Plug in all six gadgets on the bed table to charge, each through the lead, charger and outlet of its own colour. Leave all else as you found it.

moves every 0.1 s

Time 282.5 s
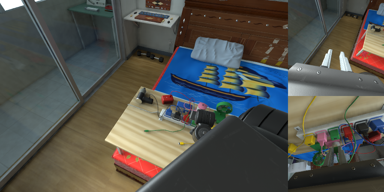C548 R581676365525581553410500543015e572643261 L357615296499562578597519486025e349550182 E465548

hold
hold
hold
hold
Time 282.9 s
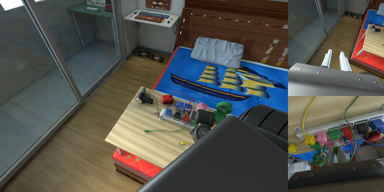C548 R581676365525581553410500543015e572643261 L357615296499562578597519486025e349550182 E465548

hold
hold
hold
hold
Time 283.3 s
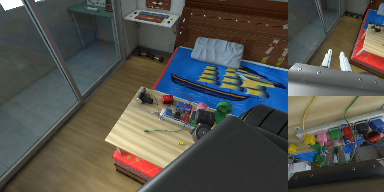C548 R581676365525581553410500543015e572643261 L357615296499562578597519486025e349550182 E465548

hold
hold
hold
hold
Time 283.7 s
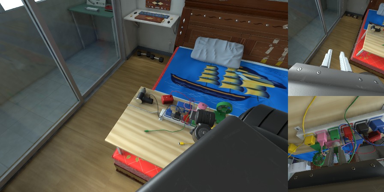C548 R581676365525581553410500543015e572643261 L357615296499562578597519486025e349550182 E465548

hold
hold
hold
hold
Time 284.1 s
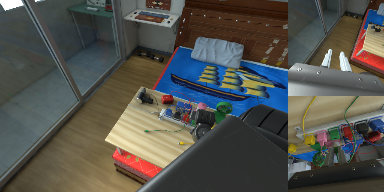C548 R581676365525581553410500543015e572643261 L357615296499562578597519486025e349550182 E465548

hold
hold
hold
hold
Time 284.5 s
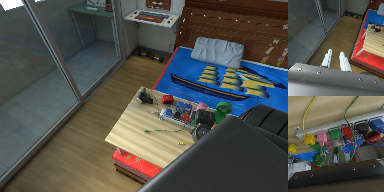C548 R581676365525581553410500543015e572643261 L357615296499562578597519486025e349550182 E465548

hold
hold
hold
hold
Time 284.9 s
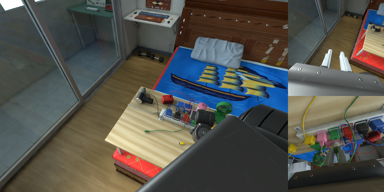C548 R581676365525581553410500543015e572643261 L357615296499562578597519486025e349550182 E465548

hold
hold
hold
hold
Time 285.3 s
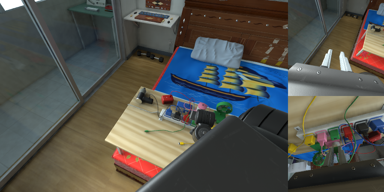C548 R581676365525581553410500543015e572643261 L357615296499562578597519486025e349550182 E465548

hold
hold
hold
hold
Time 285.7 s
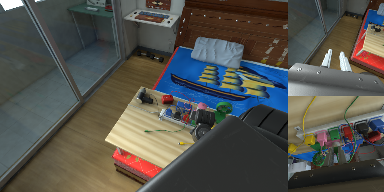C548 R581676365525581553410500543015e572643261 L357615296499562578597519486025e349550182 E465548

hold
hold
hold
hold
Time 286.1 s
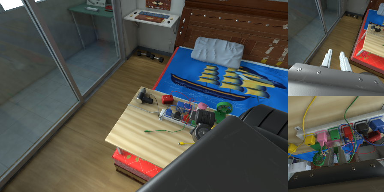C548 R581676365525581553410500543015e572643261 L357615296499562578597519486025e349550182 E465548

hold
hold
hold
hold
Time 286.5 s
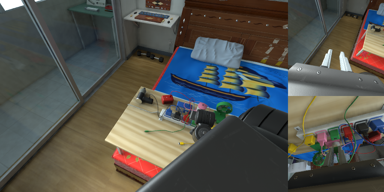C548 R581676365525581553410500543015e572643261 L357615296499562578597519486025e349550182 E465548

hold
hold
R501503503
R502508505
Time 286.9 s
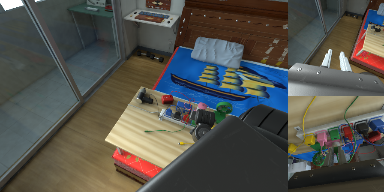C548 R581676365525581553410500543015e571643261 L357615296499562578597519486025e349550182 E465548

R504514509
R505517510
R504517509
R503514507
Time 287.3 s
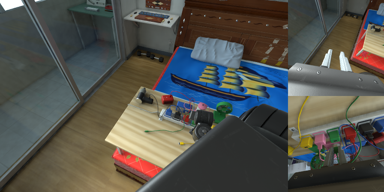C548 R583682369525581553410500543014e566645263 L357615296499562578597519486025e349550182 E465548

R501510504
R501507501
R500506500
R500506500
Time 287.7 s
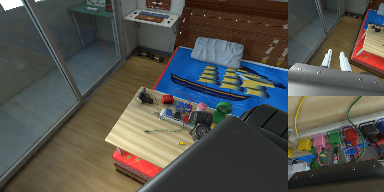C548 R584686370525581553410500543014e564645264 L357615296499562579597519486025e349550182 E465548

R499506500
R500507500
hold
hold
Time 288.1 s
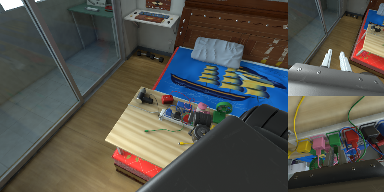C548 R584687370525580554410500543014e564645264 L357615296499562579597519486025e349550183 E465548

hold
hold
hold
hold
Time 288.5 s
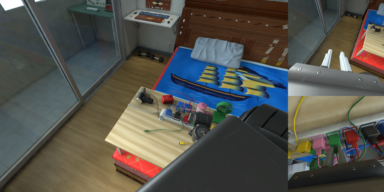C548 R584687370525580554410500543014e564645264 L357615296499562579597519486025e349550183 E465548

hold
R500505500
R500507500
R500509500
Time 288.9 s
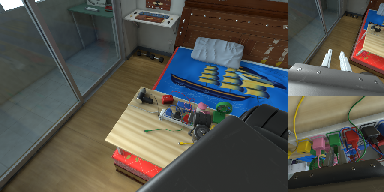C548 R584688370526580554410500543014e564645264 L357615296499562579597519486025e349550183 E465548

R500510500
hold
hold
hold
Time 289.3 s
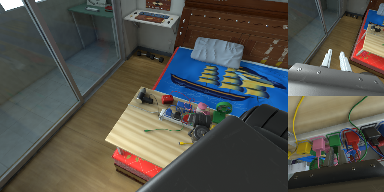C548 R584689371526580554410500543014e564645264 L357615296499562579597519486025e349550183 E465548

hold
hold
hold
hold
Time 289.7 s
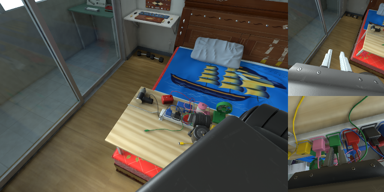C548 R584689371526580554410500543014e564645264 L357615296499562579597519486025e349550183 E465548

hold
R500502500
R500500500
R500499500
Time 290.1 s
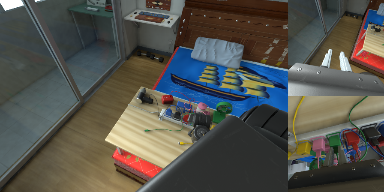C548 R583689370526580554410500543014e563645264 L357615296499562579597519486025e349550182 E465548

R500499500499500500510
R500499500500500500500
hold
hold
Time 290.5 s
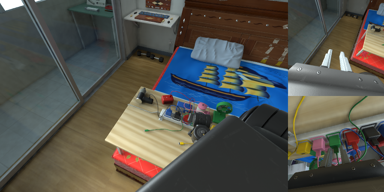C548 R583689370525581553410500543024e564645264 L357615296499562579597519486025e349550182 E465548

R500500499
R499498498
R498494496
R497487493
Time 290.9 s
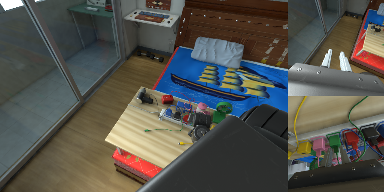C548 R583688369525581553410500543024e564645263 L357615296499562578597519486025e349550182 E465548

R496481491
R496476490
R496475491
R497479493
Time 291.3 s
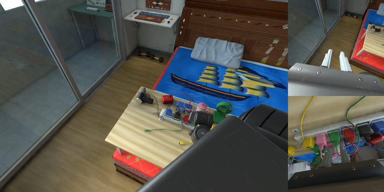C548 R581680366525581553410500543024e568644261 L357615296499562579597519486025e349550182 E465548

R498486495
R499493498
hold
hold
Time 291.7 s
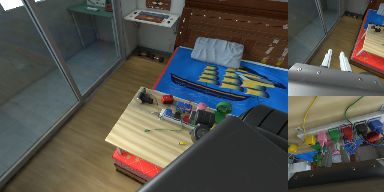C548 R580675364525581553410500543024e572643261 L357615296499562578597519486025e349550182 E465548

hold
R495498495
R487496489502500500500
R473496482506500500500e515495494
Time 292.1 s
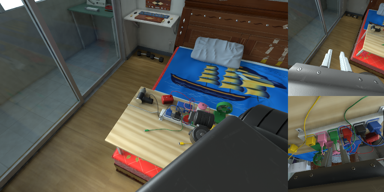C548 R578674362525580554410500543024e577642261 L357615296499562578597519486025e349550182 E465548

R459498479511499500500e490500483
R447502483515494497500e479501472
R442504491518488494500
R443507499515478491500
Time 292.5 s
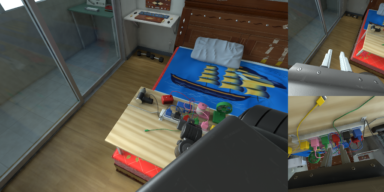C548 R560675357523568570406496535024e572642252 L357615296499562578597519486025e349550183 E465548

R446510503511470489500
R454512506505465489500
R461512506501464490500
R465512505499463491500
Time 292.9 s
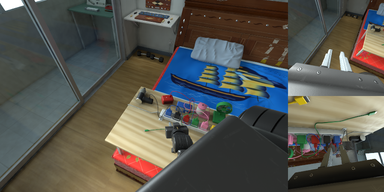C548 R540679358500559581401509493024e583638254 L357615296499562579597519486025e349550182 E465548

R467512504497462492500
R470512503495463494500
R473512503494462496500
R475513502494462497500
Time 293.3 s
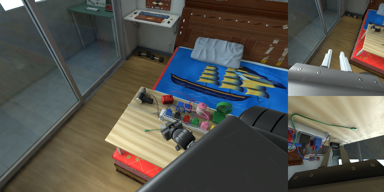C548 R528683360467563570417516446024e604630273 L357615296499562579597519486025e349550183 E465548

R477513502494461498500
R478514502494461500500
R480514502493462501500
R481514502493463503500
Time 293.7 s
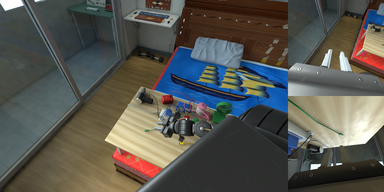C548 R518689360438567540455511411024e610620298 L357615296499562578597519486025e349550182 E465548

R483514504493464504500
R486516506494468505500
R489516509494473505500
R493515509496482504500
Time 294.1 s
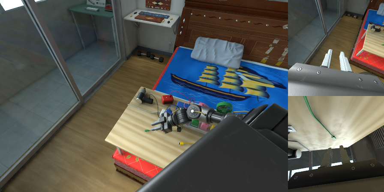C548 R512696361424564504496502400024e600618318 L357615296499562578597519486025e349550182 E465548

R495510508497489502500
R498506503
hold
hold
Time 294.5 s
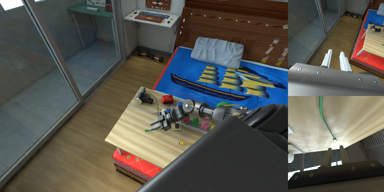C548 R511698363422563495506499400024e593618324 L357615296499562578597519486025e349550182 E465548

hold
R500500501
hold
hold
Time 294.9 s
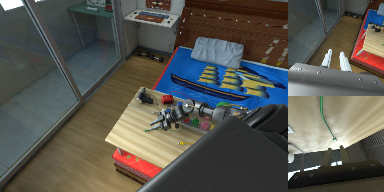C548 R511698364422563495506500400024e593618324 L357615296499562578597519486025e349550182 E465548

hold
R497502500
R494506500500499500500
R491511500
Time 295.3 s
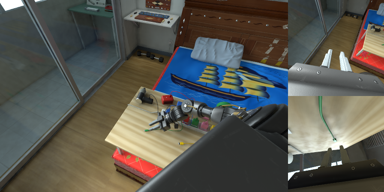C548 R509700364422563495507500400024e592619325 L357615296499562579597519486025e349550182 E465548

R489513500500499500500
R489514499500499500500
R490512500
R494511499
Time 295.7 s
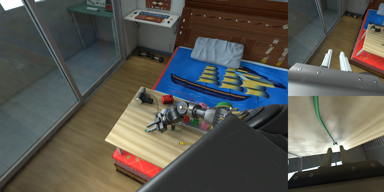C548 R505705363422563494508500400024e585621326 L357615296499562578597519486025e349550182 E465548

R496509500
R498507499
R499505499
hold
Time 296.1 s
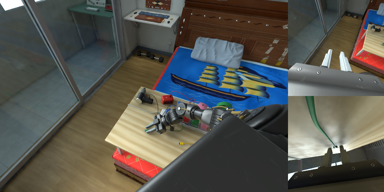C548 R504708363422563494508500400024e582623326 L357615296499562578597519486025e349550182 E465548

hold
hold
R500500501500500500476
hold
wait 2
